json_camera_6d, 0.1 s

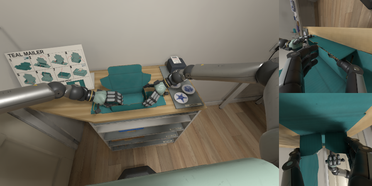R 34 17 712, -80 48 36, 17 76 -63, 126, tips 0 -78 143, 23 60 147, 0 69 148, -23 68 149. L -126 57 661, 81 26 53, -58 53 62, 42, tips 0 31 145, 23 -29 146, 0 -29 146, -23 -29 146. Base. Head -8 50. Camera 608, 0 -64 -77
{"right": {"position": [0.034, 0.017, 0.712], "rotation": [0.575, 0.448, 0.685, 0.167, 0.755, -0.634], "gripper": 0.126, "thumb": [0.000, -0.078, 0.143], "index": [0.023, 0.060, 0.147], "middle": [0.000, 0.069, 0.148], "ring": [-0.023, 0.068, 0.149]}, "left": {"position": [-0.126, 0.057, 0.661], "rotation": [0.113, 0.807, -0.579, -0.579, 0.527, 0.622], "gripper": 0.042, "thumb": [0.000, 0.031, 0.145], "index": [0.023, -0.029, 0.146], "middle": [0.000, -0.029, 0.146], "ring": [-0.023, -0.029, 0.146]}, "base": [0.000, 0.000, 0.000], "head": [-0.141, 0.871]}

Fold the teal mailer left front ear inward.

{"right": {"position": [0.033, 0.022, 0.715], "rotation": [0.575, 0.445, 0.686, 0.168, 0.757, -0.631], "gripper": 0.114, "thumb": [0.000, -0.051, 0.151], "index": [0.023, 0.047, 0.149], "middle": [0.000, 0.047, 0.153], "ring": [-0.023, 0.050, 0.153]}, "left": {"position": [-0.147, 0.043, 0.651], "rotation": [0.115, 0.807, -0.579, -0.575, 0.530, 0.623], "gripper": 0.041, "thumb": [0.000, 0.030, 0.145], "index": [0.023, -0.029, 0.147], "middle": [0.000, -0.029, 0.146], "ring": [-0.023, -0.029, 0.146]}, "base": [0.000, 0.000, 0.000], "head": [-0.140, 0.871]}
